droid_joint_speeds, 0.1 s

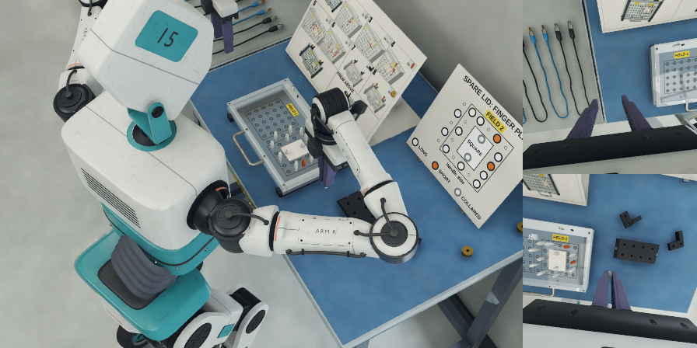R joints 102 62 -81 126 -74 103 -93, 342 -249 111, 0 -1 -100, -36 -93 1, 8. L joints 102 41 -86 84 -82 103 -157, 514 241 129, 0 0 -100, -36 -93 0, 56. Torso joints 290. Base. Camera -398 -762 1402, 41 40 -82, 66 -75 -4

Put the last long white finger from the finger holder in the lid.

[0.07, -0.76, -0.14, -0.10, 0.01, -0.21, 0.64, 1.00, -0.02, 0.01, -0.01, 0.01, -0.01, -0.02, 0.01, 0.57, 0.011, 0.000, 0.000, 0.00]
